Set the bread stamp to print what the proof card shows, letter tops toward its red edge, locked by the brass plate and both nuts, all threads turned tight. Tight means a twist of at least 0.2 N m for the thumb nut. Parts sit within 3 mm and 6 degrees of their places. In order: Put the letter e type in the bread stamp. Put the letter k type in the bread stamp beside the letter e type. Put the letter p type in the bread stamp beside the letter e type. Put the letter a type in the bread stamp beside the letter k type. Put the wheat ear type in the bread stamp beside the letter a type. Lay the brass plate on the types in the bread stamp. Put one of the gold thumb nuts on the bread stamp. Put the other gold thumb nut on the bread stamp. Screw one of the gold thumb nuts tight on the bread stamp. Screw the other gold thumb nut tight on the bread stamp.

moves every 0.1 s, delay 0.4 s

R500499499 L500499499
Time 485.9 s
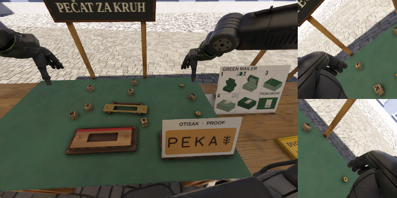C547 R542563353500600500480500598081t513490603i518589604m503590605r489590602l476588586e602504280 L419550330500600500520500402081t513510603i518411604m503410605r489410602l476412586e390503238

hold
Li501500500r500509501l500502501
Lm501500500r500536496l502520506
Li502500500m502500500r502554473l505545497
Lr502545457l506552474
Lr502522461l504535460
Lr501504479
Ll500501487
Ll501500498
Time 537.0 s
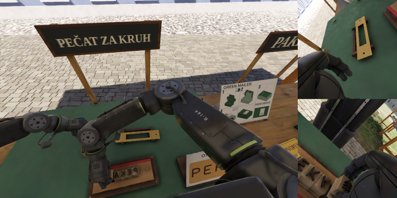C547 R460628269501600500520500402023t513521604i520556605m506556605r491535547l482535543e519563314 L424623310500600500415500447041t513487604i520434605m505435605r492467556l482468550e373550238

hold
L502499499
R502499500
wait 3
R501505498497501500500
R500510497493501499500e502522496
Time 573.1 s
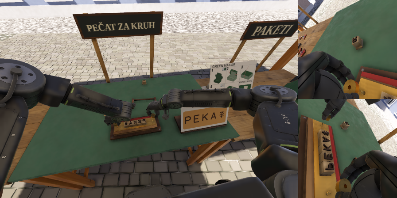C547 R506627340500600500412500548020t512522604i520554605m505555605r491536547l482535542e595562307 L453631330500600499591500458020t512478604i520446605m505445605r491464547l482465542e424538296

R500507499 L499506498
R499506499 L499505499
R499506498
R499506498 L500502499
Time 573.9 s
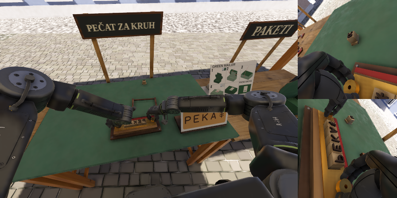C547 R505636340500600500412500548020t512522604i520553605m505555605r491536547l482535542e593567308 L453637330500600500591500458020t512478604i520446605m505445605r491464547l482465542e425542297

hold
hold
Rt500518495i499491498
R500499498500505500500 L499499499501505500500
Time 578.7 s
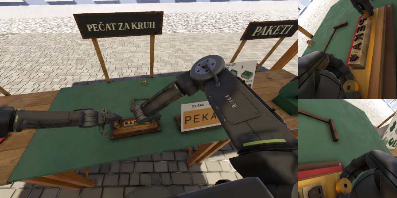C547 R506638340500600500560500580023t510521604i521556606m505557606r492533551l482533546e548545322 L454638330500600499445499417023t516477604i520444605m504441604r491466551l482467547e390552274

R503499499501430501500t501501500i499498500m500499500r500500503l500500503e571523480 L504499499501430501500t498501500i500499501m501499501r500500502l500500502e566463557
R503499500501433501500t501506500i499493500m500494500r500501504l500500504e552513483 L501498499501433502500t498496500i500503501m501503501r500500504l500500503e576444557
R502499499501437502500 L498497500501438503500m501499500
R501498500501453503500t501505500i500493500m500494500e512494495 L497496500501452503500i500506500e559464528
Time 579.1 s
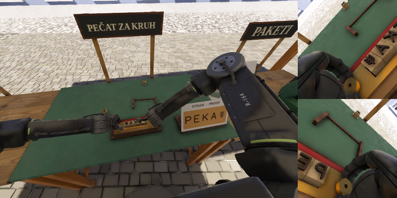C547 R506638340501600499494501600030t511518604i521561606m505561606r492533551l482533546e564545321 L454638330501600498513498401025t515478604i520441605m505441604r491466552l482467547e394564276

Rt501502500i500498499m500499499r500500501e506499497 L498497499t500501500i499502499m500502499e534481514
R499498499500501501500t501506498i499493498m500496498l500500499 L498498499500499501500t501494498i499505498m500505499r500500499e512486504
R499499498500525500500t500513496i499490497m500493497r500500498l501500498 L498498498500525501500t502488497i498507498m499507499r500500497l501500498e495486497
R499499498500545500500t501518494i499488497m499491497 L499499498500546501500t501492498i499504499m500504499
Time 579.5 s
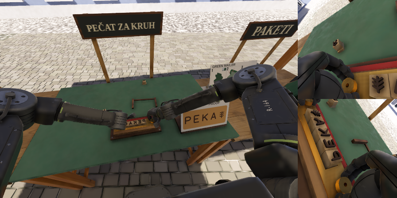C547 R505639340502600499426502567023t512522604i520558606m505557606r492534554l482533550e581549315 L454639329502600499578498437023t513476604i520442606m506440606r491466555l482467549e413552292

R500499499500559500500l501500498 L499499498500559500500t500490497i499505499e466491484
R500498500501567501500r500500498l501500498e479533506 L499499498499566500500t499489497m500503499r500500498l501500498e447505475
R499499500501570500500m500491497r500500498e461520514 L499499498499569499500t499487496i499506498m500505498r500500498e434518463
R498499499501570500500i497489497r500500498l500500498e442496522 L498499498500570499500t499486496i499507498m500506498r500500498l500500498e434525456
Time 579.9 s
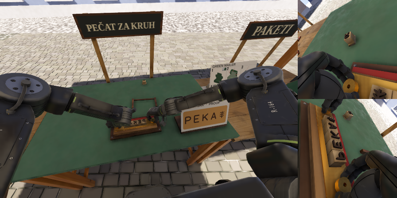C547 R506638340501600500418501557021t512523604i520556606m505555605r492534555l482533549e585552314 L454638330501600500586500449021t513476604i520444605m505442605r491466554l482467550e421545295

R497499498500570499500e419464527 L498499499501570499500t499484495i499508498m500507498r500500498l500500498e443522457
R499498499501567499500t504518495i498490497m500492497r500500498l500500498e410447523 L498499499502567499500t499483494r500500498e460513466
R500498500502563498500t505516495i498491497 L498499499502563499500t499484495
R501497500502548498500t503508499i499495499m500496499r500500499e436466504 L498498500502548498500t500492498i500503499m500503499e492493491
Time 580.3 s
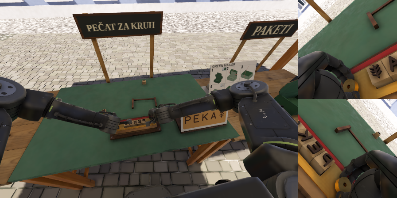C547 R506638340500600499474501596019t512523604i521555606m505554605r492534552l483533547e581563315 L454638330500600498533498406020t514476604i520444605m505442605r492466552l483467547e407545289

R501498500501530498500t500499500i499500500m500499500r500500501l500500501 L499498501502529499500t501500500i500499500m500499500r500500501l500500501
R501498500500502499500i500501500m500501500e481493499 L501499501501502499500t500501500i500499500e489520489
R501498500500476499500t500499500i500502500m500502500e504487499 L502499500500476500500t499502500i499498500m500498500e488537485
R501498500500454500500t500499500i500502500m500502500 L501499499500454500500t499501500i500498500m500497500e492547487
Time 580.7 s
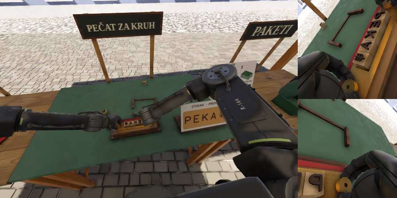C547 R506639340499600499548502588019t510524604i521555606m505555605r492534550l482533545e557551322 L454639329499600498458498409019t513475604i520445605m505443605r492466550l482467545e393549277

R501499499500441500500t500497500i500503500m500503500e535489498 L500499499501440500500t500501500i500497500m500498500
R501500498499434501500t500497500i500503500m500503500e559504496 L500499500502433500500m500500499e517534512
R502500498500431501500t500497499e575519491 L501499500501430500500m500501500e531521527
R503499499500430501500t501499500i500502500r500500502l500500501e580525484 L503499500501429500500m500501500e547494544
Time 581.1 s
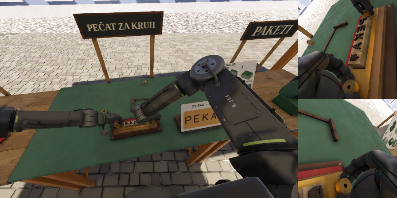C547 R506638340500600500560500580023t510521604i520557606m505557606r492534551l482533546e548545321 L454638330500600499445499417023t514478604i520443605m505441605r492466550l482467546e391552274

R503500499501430501500t502502500i500499499m500499499r500500504l500500503e571524480 L504499499500430501500t499500500m500499501r500500503l500500503e565461557
R503499500501433501500t502505500i500493499m500494499l500500504e552514483 L501498500501433502500t499495500i500505500m500504501r500500505l500500504e576444558
R502499500501437502500e529507489 L498497500501437503500i499500500m500499500e576446545
R501498500501453502500t501505500 L497496500501452503500i500499500e559463528
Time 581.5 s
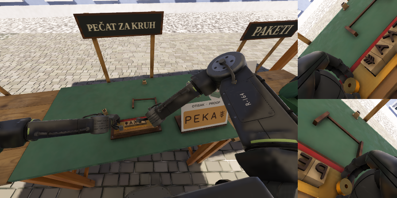C547 R505638340501600499494501600030t510518604i520560606m505560606r492534551l482533546e564544321 L454638330501600499512498401026t514479604i520440605m505440604r492466551l482467546e394564276

Ri499500500m500501500e504497498 Lt499500500i500501500m500502500
R499497499t500501500 L498497499t500493498i500506499m500505499r500500499
Rt500505499i499495499m500497499 Lt501487496i499509498m500509498r500500497l501500498
Rt501511497i499491498m500492498r500500498l500500498 Lm500507498
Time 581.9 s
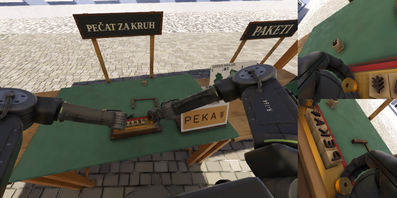C547 R505639339502600499426502567024t512521604i521557606m505557605r492534555l482533550e582550315 L454639329502600500578498437023t513476605i520442605m505440606r492467555l482467549e414551292

Rt501517495i499489497m500490497l501500498 Lt501487496
Rm500492497r500500497 Lt501485495m500506498r500500498l500500498
Rt501517494i499489497m500492497l501500498 Lt501483494i499507498m500507497r500500498
R499499498500504500500r500500498 L499499499500504500500i499508498r500500498l500500498
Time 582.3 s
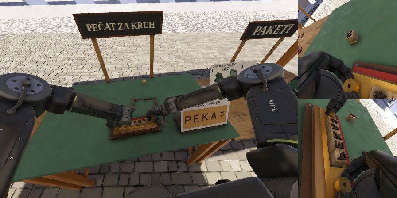C547 R506638340501600500412500548023t513522604i520558606m505557605r492534555l482533550e584548315 L454638330501600500591500458021t513476605i520443605m505441605r492466554l482467550e422546296

R498500497500518500500i498490497r500500498l500500498 L499499499500519500500r500500498l501500498
R498500496500536500500r500500498l500500498 L498499499500536500500r500500498e487487494
R499499497500553500500 L498499499500553500500
R499499498501563500500t503517495r499500498l500500498e487538502 L499499498500563500500r500499498l500500498e457496480
R499499498501568500500 L499499498500568500500e439512468
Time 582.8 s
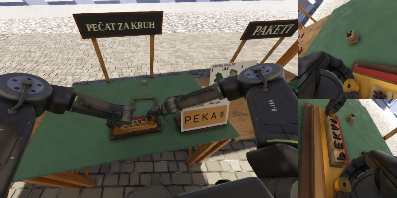C547 R506638340500600500413500549019t513523604i521555605m505555605r492534552l483533547e584549314 L454638330500600500590500457020t513475604i520444605m506442605r492467551l482467546e422546296

R498499498501570500500e453514517 L499499498500569499500e431525458
R497500496500570500500t504517495m500491497r500501499l500501499e426475527 L498499499500570499500e435526455
R498500497500569499500e408446528 L498499499501569499500e451518460
R500498499501565498500 L498499499501565499500r499499499l500499500
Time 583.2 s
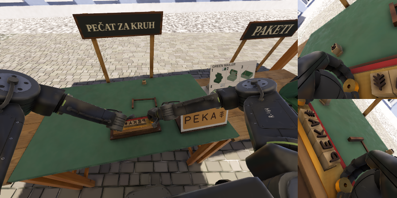C547 R505638340501600499447501585019t511524604i520555605m505555605r492533550l482533545e585561313 L453638330500600499558500419020t513475604i520444605m506442604r492467549l483467545e415542293

R501498499501557498500t504510497i499492498m500491497e423456507 L499499499502556498500t501487496i499505499m500505499r500499499e487495487
R501498499501539498500t501503499i500497499m500497499 L500498500502538498500t500496499i500501500m500501500r500499500l500499500e495493495
R500498499501517499500t499500500i499500500m500501500 L501498500501516498500t500501500i500499500m500499500r500501501l500501500e493508493
R500499499500488499500t499499500i499501500m500502500e495488499 L502499500500488499500t499502500m500499500
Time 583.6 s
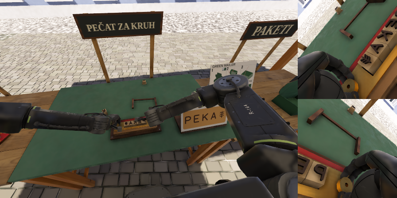C547 R505639339499600498523502597019t509525603i520556605m505557605r492534548l482534544e566558320 L454638329499600498484498401020t512476604i520444605m505442604r492466548l482467543e395549280

R501499499500464500500t500499500i499502500m500502500 L501500499500464500500t499501500i500498500m500498500r500501500
R501499499500446500500t500498500i500502500m500502500 L500499499500446500500t499501500i500498500m500497500
R501499498500437500500t500497500i500503500m500503500e548496498 L499498500501436501500t500501500e509539504
R501500498499432500500i500502500m500502500e568512494 L500498501502431501500e524527520
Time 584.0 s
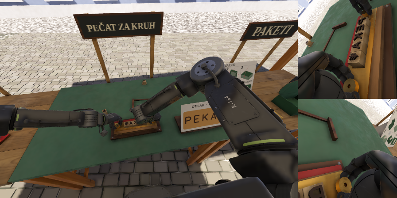C547 R506639340500600500567500574021t510523604i521557605m505557605r492534548l482534544e548547321 L454639330500600500438500421022t513477604i520443605m506442605r492465548l482466543e392548276

R502500498500430500500r500499501l500499501e580524488 L502499501501429501500m500501500e538511535
R503500499500430501500t501499500m500499500r500500502e577526482 L505500499501429500500m500502500e557479552
R504499500501431501500t503502501i500496500m500496500r500500507l500499506e562517481 L503499499501431501500t500497500i500503500m500502501r500500508l500500507e573451559
R503499500501435501500t503504501i500494500m500494500 L500497500501435503500t500496500i500504500m500504500
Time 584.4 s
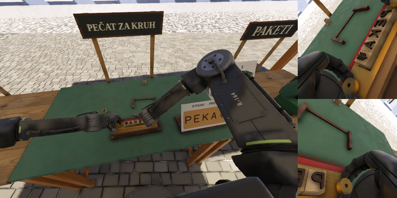C547 R505638340500600500524500597026t510521604i520559606m505560606r492534548l482534544e554542322 L454638330500600498482498402027t512478604i520440605m506439605r492466548l482467543e390561273

R502498500501444502500m500494500e521496491 L497496500501443503500t500496500i499500500m499500500e569454537
R500498500500463502500t501505500i500494500m500494500e511498495 L497496499501462502500t500496500i499499500e545471520
R499498499500486502500t500503499i500497499m500497499 L498497499500485501500t501497499i499502499m500502499
R498499498500513501500t500510497i499494498m500495497r500500499l501500499 L498498499500513501500t502490498i500507499m500506499r500500498l501500498
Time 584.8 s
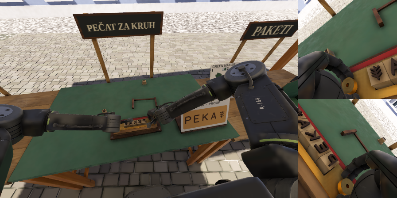C547 R505638339502600499447502585028t510520604i520560605m505560606r492534551l482533545e577549317 L454639329503600499558497419027t512479604i520441605m506439605r492466549l482467544e404558287

R499499498500536500500t501517494i498492497m500492496r500500497l501500498e512535493 L498499500500535501500t502484495i499510498m500509498
R499499499500553500500t502519494i498491497 L498499499500553501500t502483494m500508498r500500497
R500498500501564500500m500490496l501500498e487537502 L499499498500563500500t501481494i499509498m500508498l501500498e458496480
R499498500501569501500i499490497r500500498l500500498e470528509 L499499498500568500500r500500498e440511467
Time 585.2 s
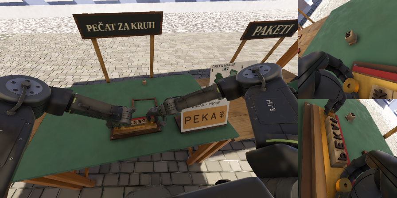C547 R505638339501600500413501549021t513522605i520556606m505556606r492534555l482533550e583549315 L454638329501600500590499456024t512476605i519441605m505439605r492466556l482467550e421546296

R499499499501571500500r500500498e453511517 L499499498500569499500r500500498l500500498e433523457
R497499498501570500500r500500498l500500498e429477526 L499499499500570499500r500500498l500500498e436525456
R498499498501569499500e411451526 L498499499501569499500e452517461
R500498499502565498500t505516495m500489496r500500498l500501498 L499499499501565499500t501482494r500500498l500500498
